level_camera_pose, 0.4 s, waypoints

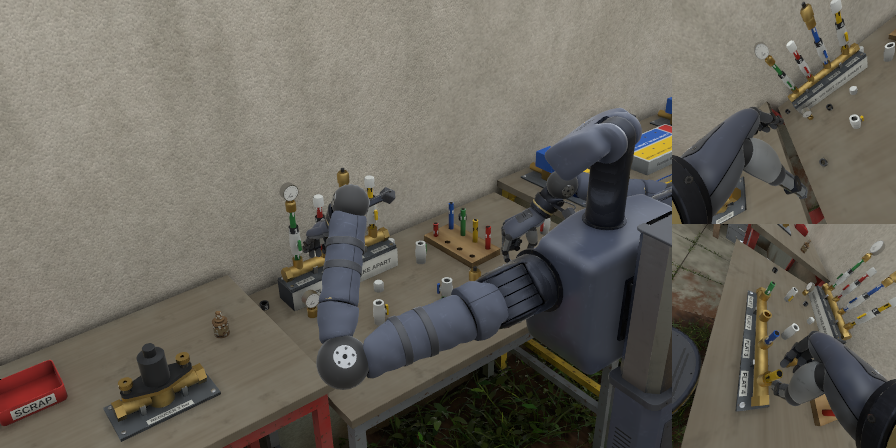R 376 1063 1581, -2 100 0, -99 -2 -12, 13, tips 15 27 124, 15 66 125, 6 44 70, -10 40 64, -22 40 57. L -69 888 1361, 0 100 0, 53 0 -85, 96, tips 15 12 123, 21 -106 124, 4 -106 125, -13 -107 122, -28 -104 102. Base. Camera 1173, -4 50 86, 100 8 0
R594766645498600500401498488013t500500500i500500500m500500500r500500500l500500500 L483722590500600500553500415096t500500500i500500500m500500500r500500500l500500500 B500500500

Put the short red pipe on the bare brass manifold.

R585759660497600499401497489013t500499500i499501501m500501503r500500502l500500501 B500500499
